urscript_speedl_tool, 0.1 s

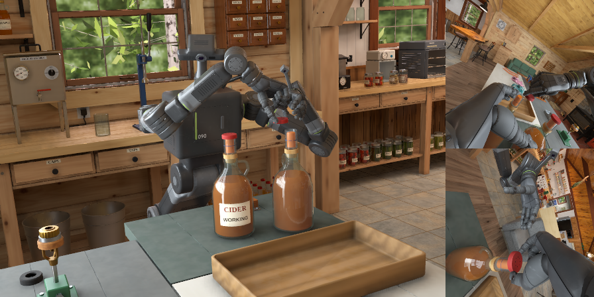R 162 249 1490, 34 88 -32, 69 0 72, 24, tips 14 20 124, 15 74 125, 7 45 63, -10 43 56, -22 42 51. L 178 245 1623, -70 29 -65, -65 12 75, 96, tips 15 12 123, 21 -106 124, 4 -106 125, -13 -107 122, -28 -104 102. Base. Camera 1375, -1 22 98, 100 6 0

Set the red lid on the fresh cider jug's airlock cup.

speedl(in_tool([-0.049, 0.031, 0.071, 0.00, 0.00, 0.00]), a=5) # right
rq_move(230) # right
set_thumb([0.000, 0.000, 0.000]) # right
set_index([0.000, 0.000, 0.000]) # right
set_middle([0.000, 0.000, 0.000]) # right
set_ring([0.000, 0.000, 0.000]) # right
set_little([0.000, 0.000, 0.000]) # right
speedl(in_tool([-0.001, -0.001, -0.003, 0.00, 0.00, 0.00]), a=5) # left
rq_move(0) # left
set_thumb([0.000, 0.000, 0.000]) # left
set_index([0.000, 0.000, 0.000]) # left
set_middle([0.000, 0.000, 0.000]) # left
set_ring([0.000, 0.000, 0.000]) # left
set_little([0.000, 0.000, 0.000]) # left
set_base([0.000, 0.000, 0.00])
